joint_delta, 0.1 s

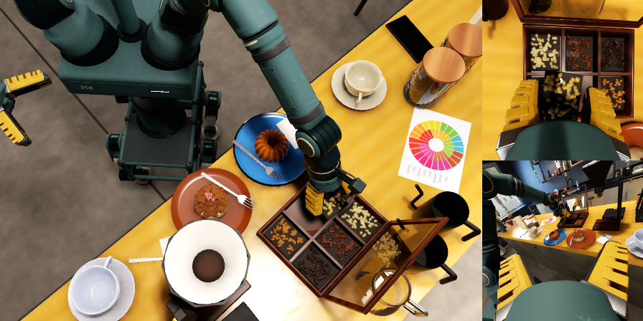R joints -25 4 -26 126 72 65 66, 435 -49 269, 16 97 -19, 96 -20 -21, 87. L joints -7 26 -52 98 12 25 171, 523 548 85, 36 29 -89, 63 -78 0, 60. Torso joints 184. Camera 798 357 1002, -36 -1 -93, -6 100 1

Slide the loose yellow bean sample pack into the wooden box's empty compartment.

R500500500501500500499500 L388587371504616503522494
